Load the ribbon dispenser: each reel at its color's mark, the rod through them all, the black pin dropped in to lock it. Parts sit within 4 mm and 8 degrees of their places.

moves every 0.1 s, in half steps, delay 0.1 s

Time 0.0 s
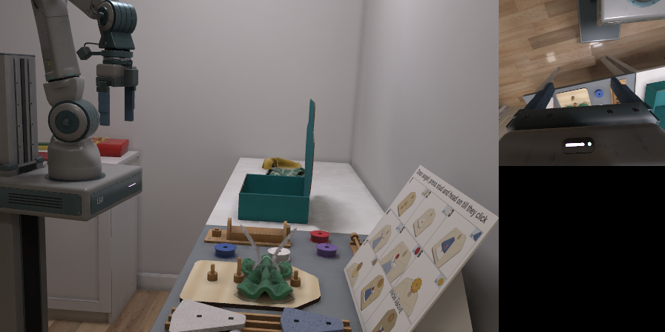C510 R427534540500600501522499598110e366446595

hold
B505500500
B518500500
B534500500
B546500500
B550500500
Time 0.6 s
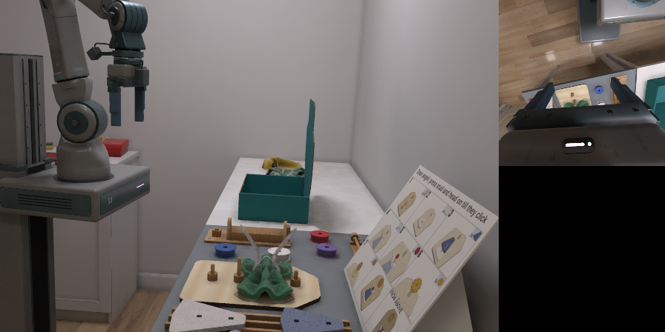C510 R436534538500600501522499598110e373446594

B545500500
B533500500
B516500500
hold
hold
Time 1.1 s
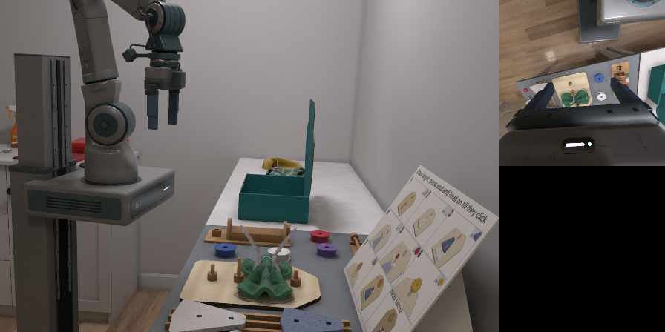C510 R454534534500600501522499598110e393446589

hold
hold
hold
hold
hold
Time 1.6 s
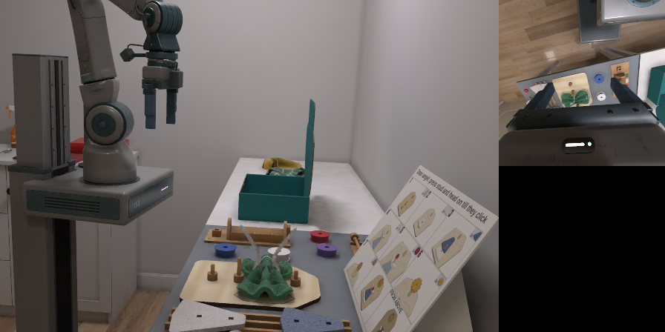C510 R453534534500600501522499598110e392446589

R503500499499500502500
R505500498497500503500
R511500496494498504500
R515500491490498507500e525496509
R520502489488498508500e535494511
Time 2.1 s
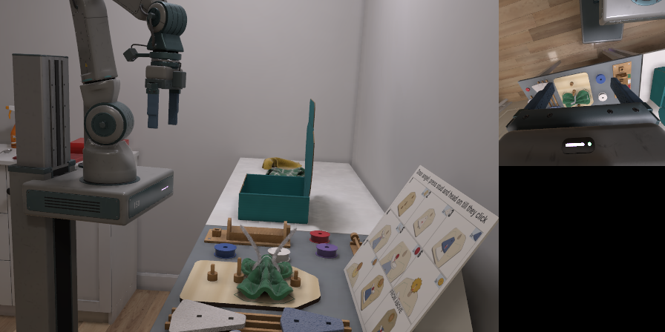C510 R455534534498600497521503598110e394446589

R525506489485496509500e540494509
R532508488483496510500e545496507
R536512488482494512500e553498504
R543516486483492514500
R550522487484492512500
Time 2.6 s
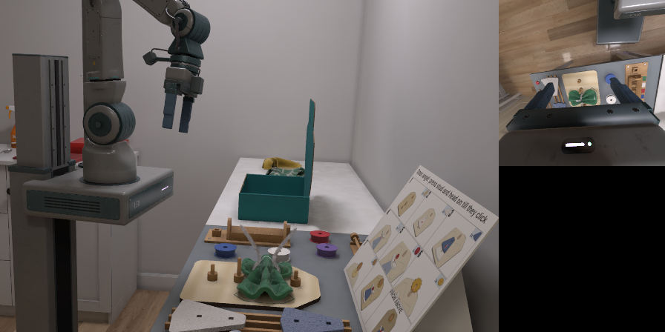C510 R463536530489598482516520597110e405444591

R555530489484490511500
R560538494484488511500e568508484
R565546496487486510500e569512473
R566556499492484508500e568516464
R571566507497482503500e566518459
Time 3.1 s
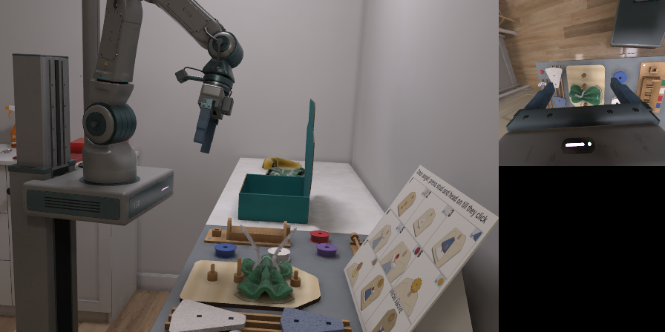C510 R479546528481593467503534594110e424446587

R574570515498482499500e560522452
R575572522503484497500e556526444
R575574529508484492500e549530439
R576572536512484488500e540532435
R575564544515486485500e531534430
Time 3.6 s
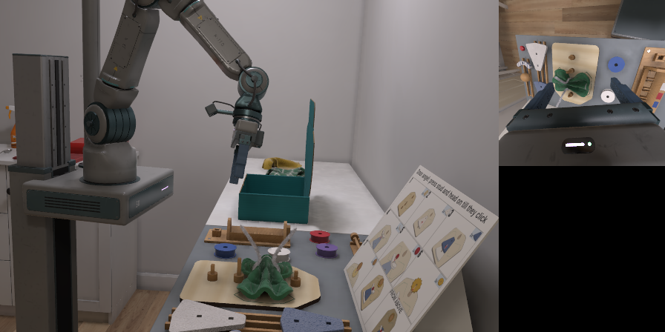C510 R499565534488594467489532594110e440453574

R574554550517488481500e521536428
R573544552519490478500e513536427
R572530554521492477500e506538428
R571516553522494475500e498538431
R568502550523496473500e492536435
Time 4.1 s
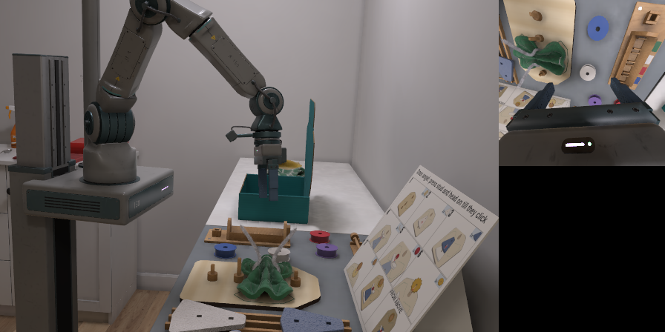C510 R519577547508598483484518597110e446463555

R563488545523498473500e486534437
R557478538520498474500e484532443
R552472532519500476500e481530450
R546468525519502478500e480528456
R539466520516502479500e479524462
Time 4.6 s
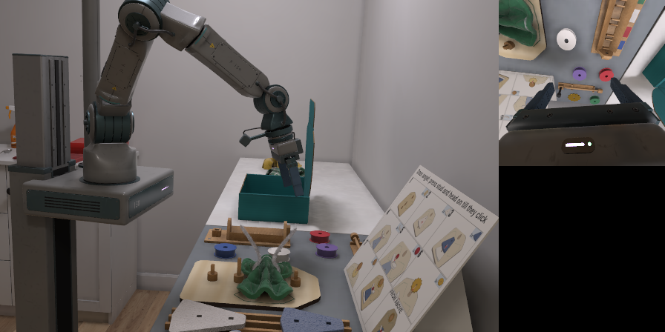C510 R534572558531595502485502599110e443472539

R531468514513502481500e481520468
R524472511509502484500e485516476
R517478505507502490500e488512482
R509486504505500493500
hold
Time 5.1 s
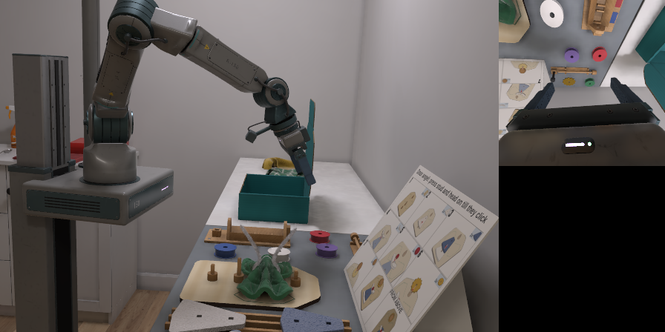C510 R541565561544589510487495599110e439477531

R500498500
hold
hold
R514502504501500498500
R531506509500498496479
R554518515501494494500
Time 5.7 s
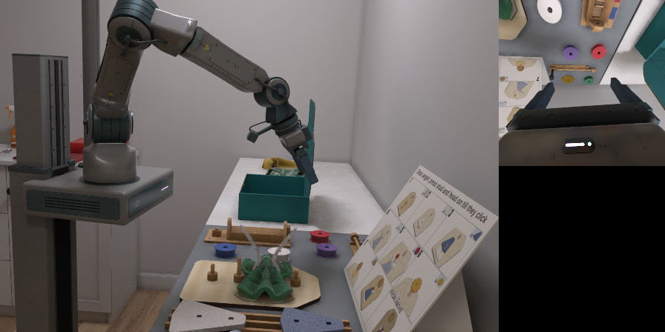C510 R543564562545588511486494599110e439477531

R574528522500492489468
R589542526501492487500e574550502
R594552529500490485500e579560504
R594558529500490485500e580568507
R593560528500490485500
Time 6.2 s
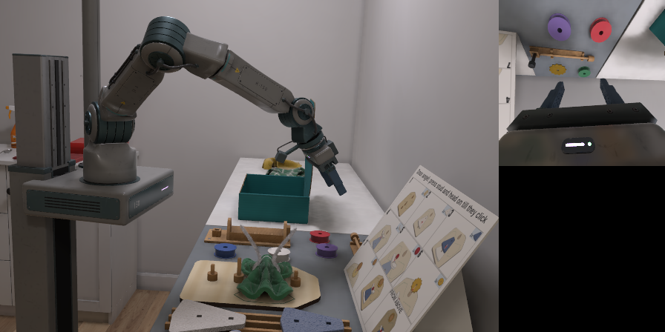C510 R565575568553583516478495597070e456489531

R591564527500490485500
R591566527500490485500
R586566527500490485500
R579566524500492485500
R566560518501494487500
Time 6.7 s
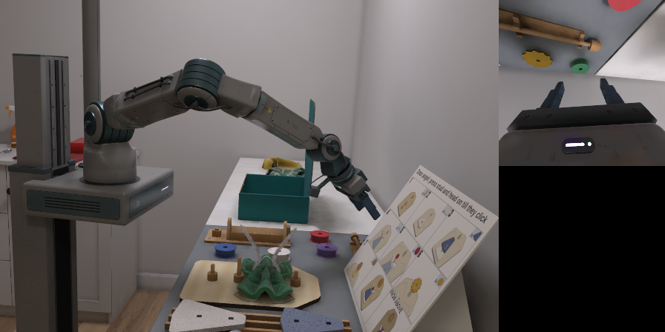C510 R589592576562576522468498595070e476510536

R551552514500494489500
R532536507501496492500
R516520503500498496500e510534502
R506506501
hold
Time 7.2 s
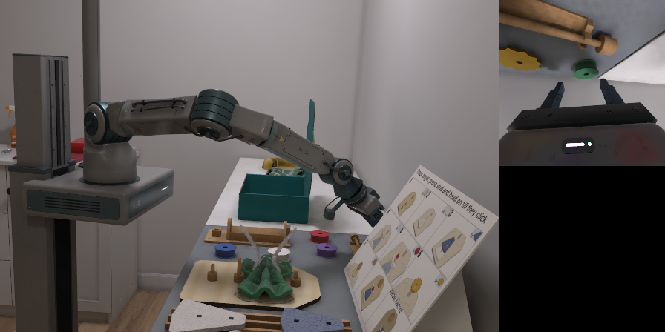C510 R599602579566571526464500593070e483526539

hold
hold
hold
R499502508
R498502519
R497504536
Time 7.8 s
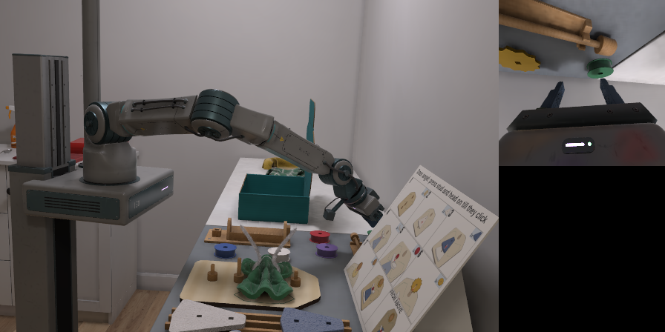C510 R599602580566571525464500593070e484526539

R496510544501498498500
R497518540
R497526531
R498530519
R499530506
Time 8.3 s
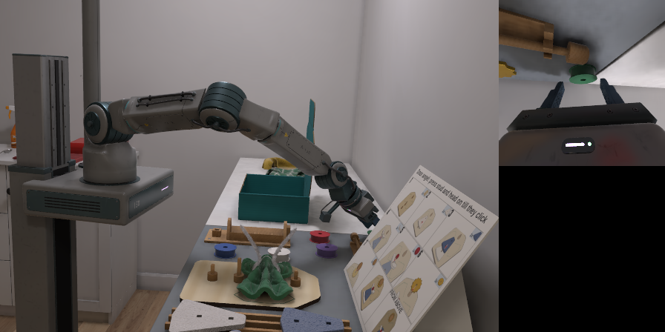C510 R598607590566570526463500593070e488522546

R500522500
R500514500
hold
hold
R500498500500500500480
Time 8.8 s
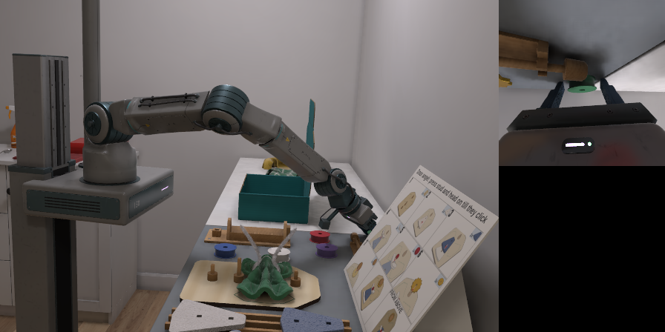C510 R598611590566570526463500593070e489524548

hold
hold
R498500499
hold
hold
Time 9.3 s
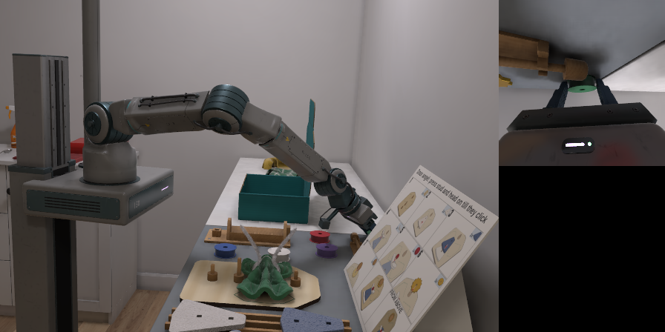C510 R598611590566570526463500593055e489524548

hold
R499494502
R496486500498502504500
R484474497498502510500
R471464496497504516500
R453458492498506525500e477464479
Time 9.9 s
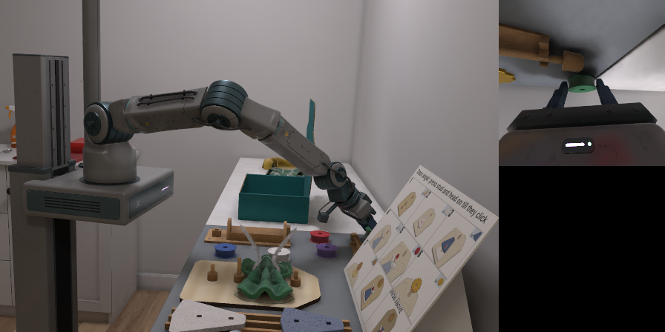C510 R596607589563574524465499594055e488521548

R436458491496506533500e475462478
R423462490495506537500e474456484
R417466490495508537500e475452491
R414470491495508537500e478456495
R414472491496508540500e480462496
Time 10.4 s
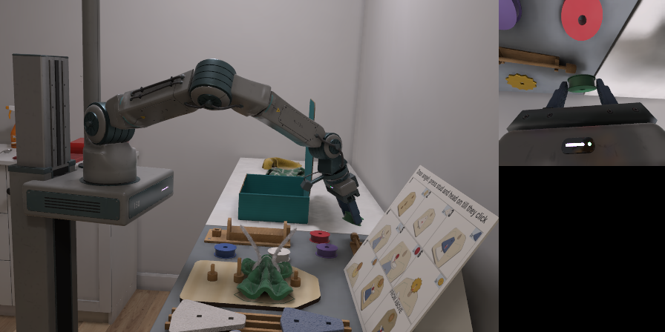C510 R577597587539590517472494596055e482509544

R413474488496508540500e481464498
R411476489496508540500e482466501
R409478488494508539500e484470502
R409478488494508539500e485474500
R411480489494508539500e487478501
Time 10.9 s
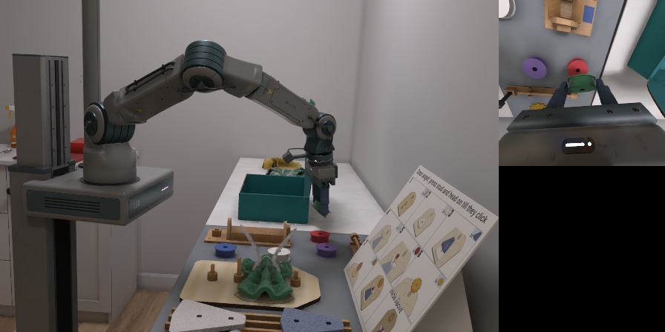C510 R553591584507599510482491598055e476499543

R408482490496508540500e488480501
R408484490496508540500e489482500
R408486490494508539500e490486498
R406490489494508539500e490490498
R406496489494510539500e493494497
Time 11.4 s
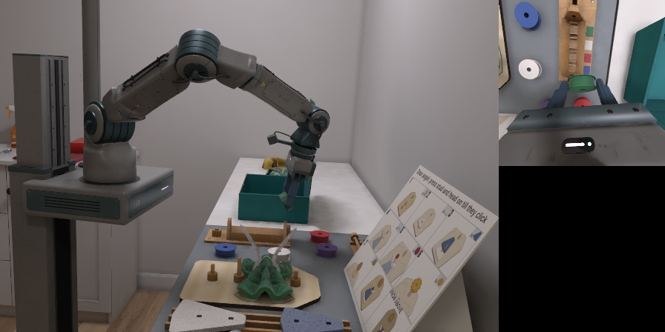C510 R529586581473596506493492599055e473494543

R408502490494510539500e495500496
R410510491496508540500e501508494
R419522490495508537500e508520492
R431530493495508535500
R447536496495506531500
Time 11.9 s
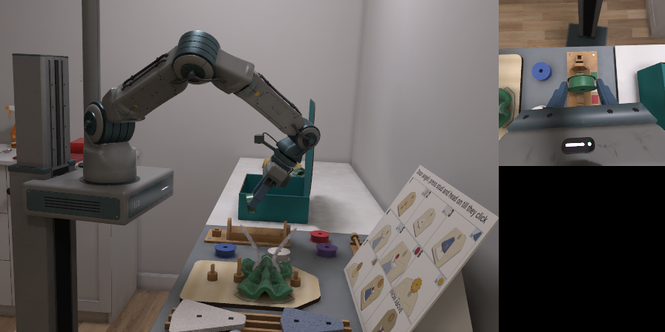C510 R505589578443582504503497600055e472495541

R464536497496504524500
R481530498497504516500
R492520499500502511500
R496508500
hold
